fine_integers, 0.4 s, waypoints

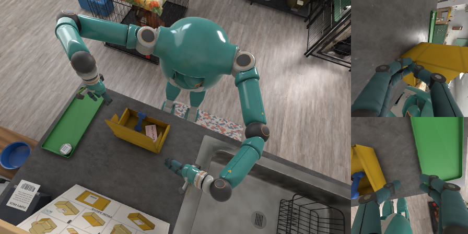R 409 -341 107, 6 -2 -100, -29 -96 0, 39, tips 0 -27 144, 12 28 146, -12 29 146. L 589 17 88, -26 -80 -53, -17 -51 85, 0, tips 0 5 144, 12 -3 146, -12 -3 146. Base. Camera 709 18 829, -40 -3 -92, -25 97 8
40908,-34148,10725,30962,-4540,1026,3870,0,-2749,14423,1152,2807,14595,-1152,2855,14599,58866,1700,8763,21116,-3424,-1825,0,0,533,14441,1152,-275,14604,-1152,-289,14643,0,0,0

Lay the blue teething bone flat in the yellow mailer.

42270,-23464,10725,31287,-2923,425,2278,0,-2424,14497,1152,2360,14646,-1151,2469,14626,58949,1722,8801,21109,-3423,-1821,0,0,341,14365,1152,-222,14604,-1151,-102,14524,-3,1,-2
